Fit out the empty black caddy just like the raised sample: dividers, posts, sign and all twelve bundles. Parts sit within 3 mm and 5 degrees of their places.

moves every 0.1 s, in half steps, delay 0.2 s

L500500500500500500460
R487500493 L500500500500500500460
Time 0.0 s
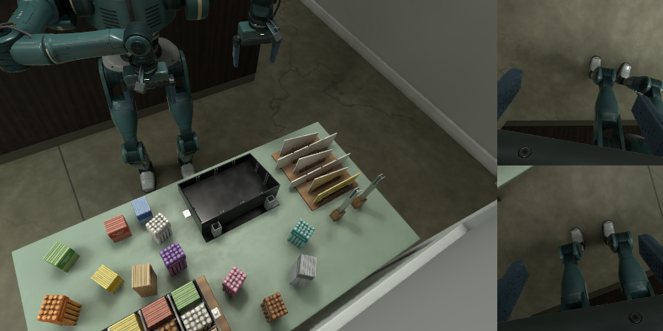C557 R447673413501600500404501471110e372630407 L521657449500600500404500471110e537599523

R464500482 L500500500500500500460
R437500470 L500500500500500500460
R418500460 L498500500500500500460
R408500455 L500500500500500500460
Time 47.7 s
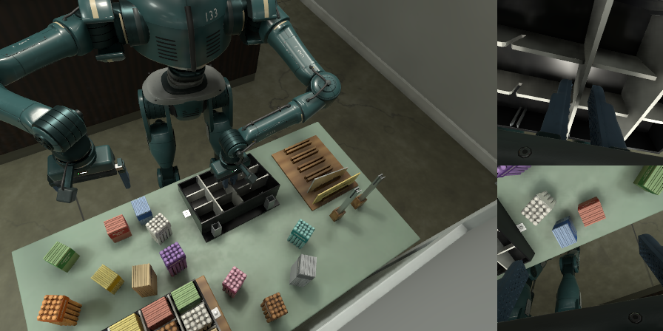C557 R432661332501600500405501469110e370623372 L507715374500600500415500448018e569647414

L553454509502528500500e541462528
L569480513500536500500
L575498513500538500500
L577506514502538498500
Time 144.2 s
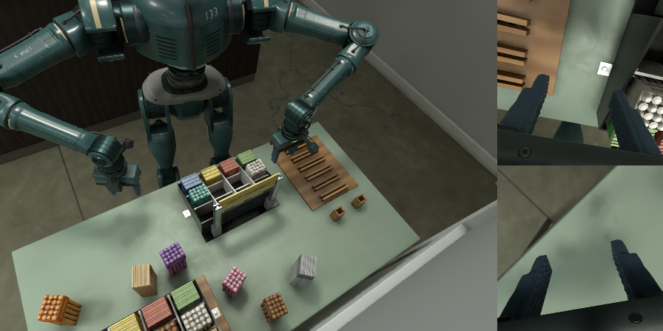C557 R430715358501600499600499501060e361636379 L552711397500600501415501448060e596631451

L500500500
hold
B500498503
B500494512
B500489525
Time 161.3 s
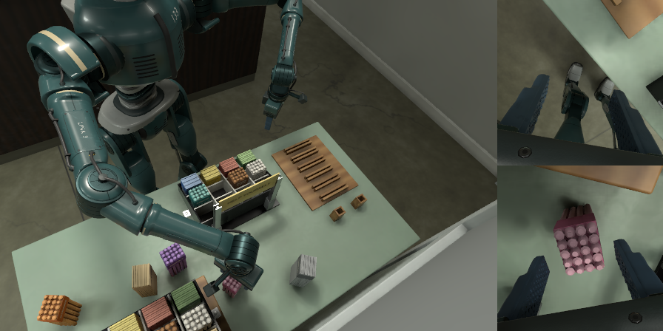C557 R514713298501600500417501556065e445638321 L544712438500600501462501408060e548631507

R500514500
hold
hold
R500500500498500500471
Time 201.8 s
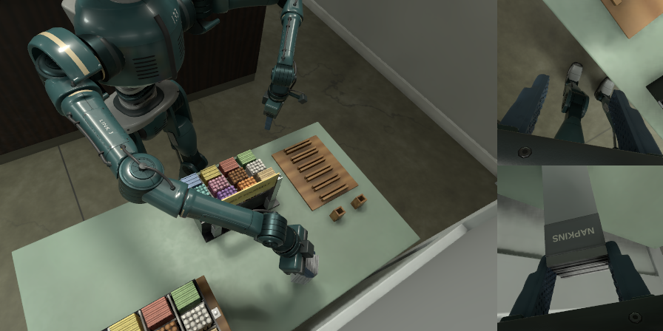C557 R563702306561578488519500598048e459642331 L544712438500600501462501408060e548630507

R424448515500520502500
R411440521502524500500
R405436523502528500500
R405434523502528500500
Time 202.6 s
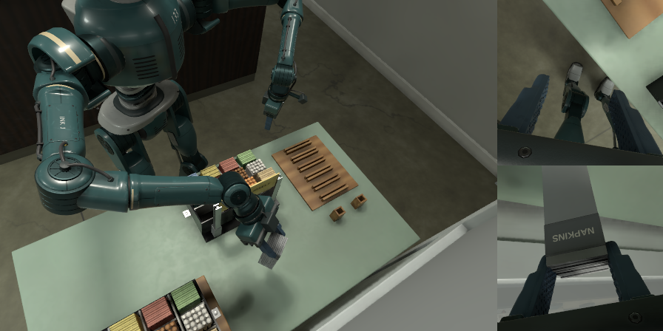C557 R533680313555578470548500588048e429619314 L544712438500600501462501408060e548630507

R405430521500528502500
R405432521500526502500
R407432521500528500500
R409432525500528500500
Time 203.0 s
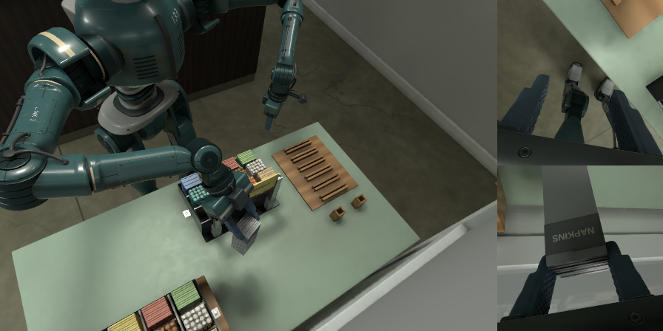C557 R516667317549578461563500578048e419613313 L544712438500600501462501408060e548630507

R420434540500528502500
R434434558500526502500e497456514
R460442578500524502500e534444519
R485456593500520502500e568440527
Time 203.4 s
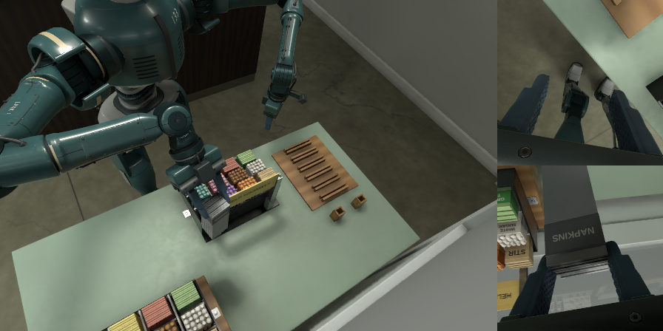C557 R497653323541578452577499564048e408609313 L543712438500600501462501408060e548630507

R503486591500516502500
R508516577500510502500
R506546545500506500500
R502564518
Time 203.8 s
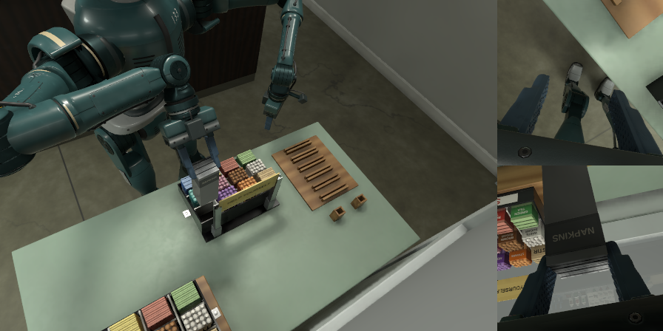C557 R492645343532578446586500552048e423597319 L544712438500600501462501408060e548630507

R500570504
R498570500e519526496
R498570500
R500568502
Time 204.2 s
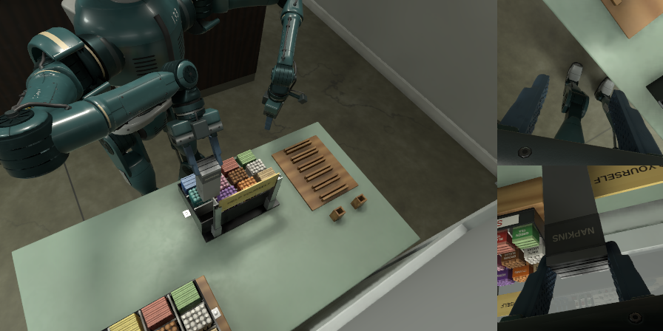C557 R493656347532578446587500550048e429601319 L544712438500600501462501408060e548630507

R500570502
R498570502
R498572502e522536498
R500576500e524538500
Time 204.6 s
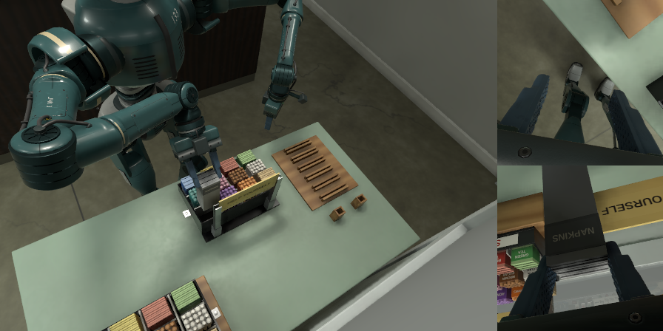C557 R493671347532578446587500550048e433607318 L544712438500600501462501408060e548630507

R500582500e524546500
R500588500e524552500
R500586500e522554502
R498580500e520548504
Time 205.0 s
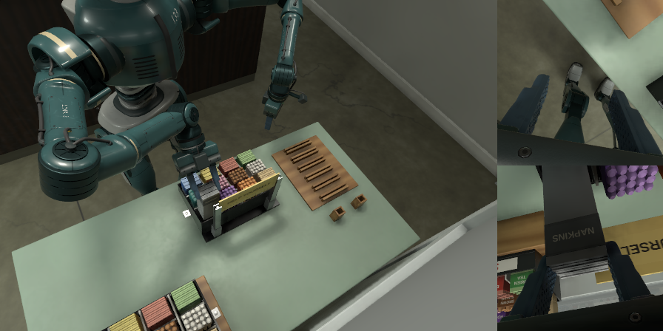C557 R493690347532578446587500550048e440619318 L544712438500600501462501408060e548630507

R498562502
R500538500
R500518500
hold
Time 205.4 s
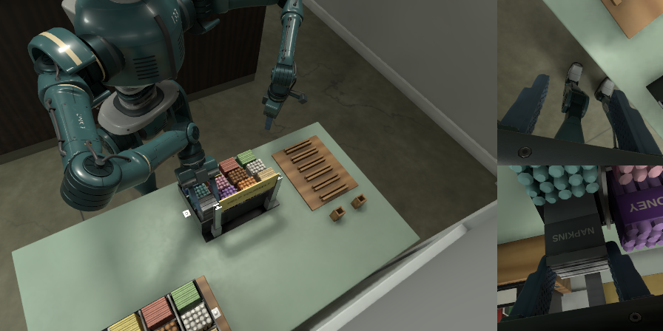C557 R493704347532578445587500550048e443626319 L544712438500600501462501408060e548630507

hold
R500500500502500500511
hold
R500500500
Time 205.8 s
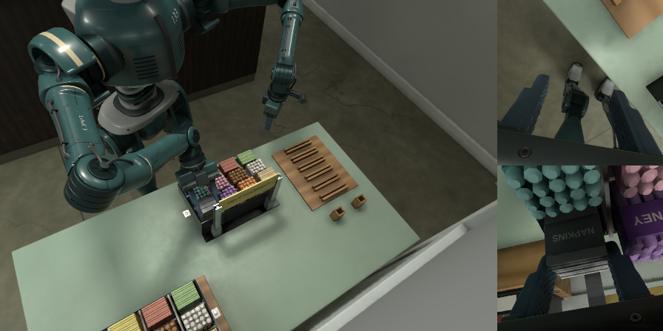C557 R493707347532578446587500550052e443628319 L544712438500600501462501408060e548630507

hold
R500496500
R500472500
R500444500
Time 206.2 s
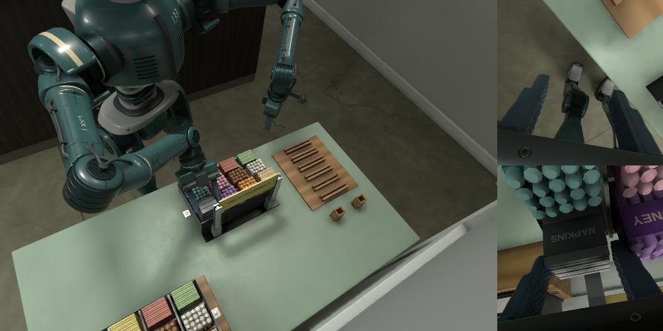C557 R493707347532578446587499550059e443628319 L544712438500600501462501408060e548630507

R492422495502500502500e471446491
R479416488506500505500e447440485
R448440473515500510500e402456472
R418472458524500516500e360480468
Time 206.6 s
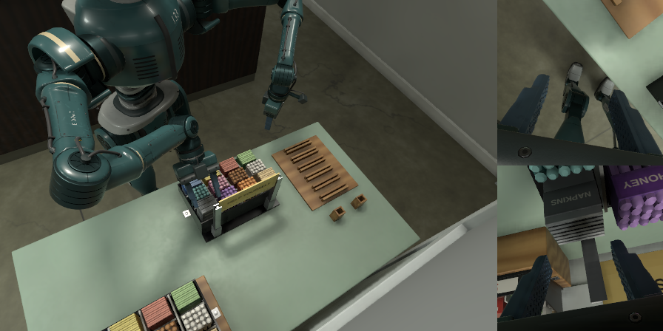C557 R492694346531579447586500550059e439621318 L544712438500600501462501408060e548630507

R402492450530500519500e332498473
R400498452532500517500e328514493
R404500454530502517500
R414500459528500517500
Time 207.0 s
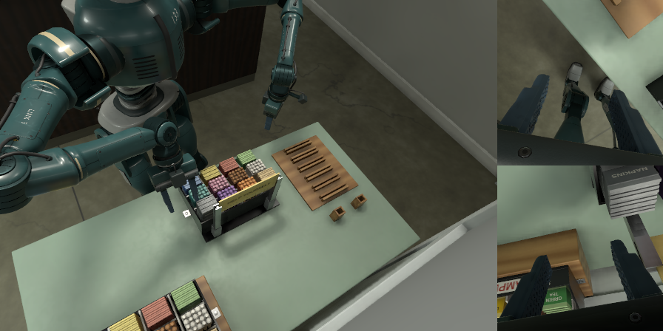C557 R475688337522590463586500551059e413616312 L544712438500600501462501408060e548630507

R433500467523500514500
R456500480513500509500
R479500490506500505500
R492500495
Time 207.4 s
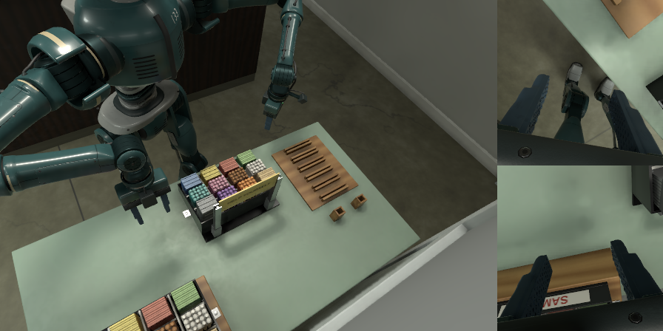C557 R458688329512597480586500550059e383622315 L543712438500600501462501408060e548630507

hold
hold
hold
hold
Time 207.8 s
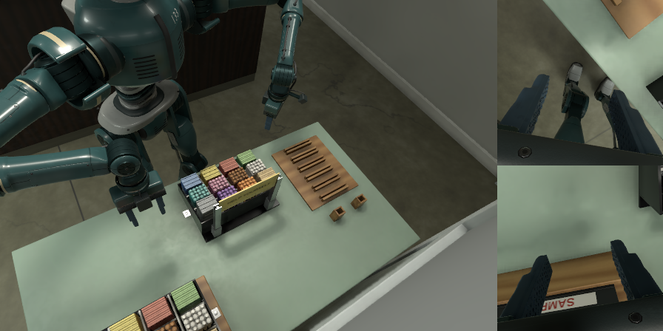C557 R456688328511598482586500551059e379623316 L544712438500600501462501408060e548630507

hold
hold
hold
hold
